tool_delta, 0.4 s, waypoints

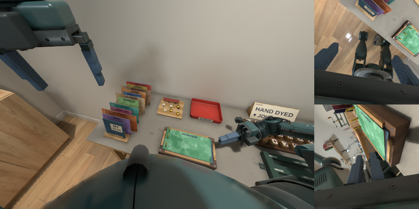R 281 434 198, -95 28 -17, 29 95 -8, 15. L -184 127 189, 0 100 0, 99 0 14, 110. Base. Head -8 47. Camera 527, 0 73 69, 100 0 0

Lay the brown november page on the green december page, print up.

R504470540470500514500 L500500500 B500500500
